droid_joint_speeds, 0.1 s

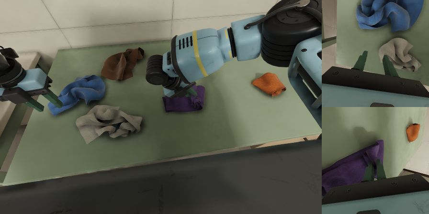R joints 125 11 -123 89 87 -102 76, 501 -187 842, 0 -69 -72, 0 -72 69, 9. L joints 111 62 -78 115 89 -96 59, 457 306 933, 0 0 -100, 11 -99 0, 45. Torso joints 392. Base. Head -8 58. Camera 188 -10 1281, 52 -7 -85, -14 -99 0

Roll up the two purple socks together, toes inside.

[-0.03, -0.05, -0.01, 0.02, -0.06, -0.01, 0.02, 0.96, 0.00, 0.00, 0.00, 0.01, 0.00, 0.00, 0.01, 0.59, 0.000, 0.000, 0.000, 0.00, 0.00, 0.00]
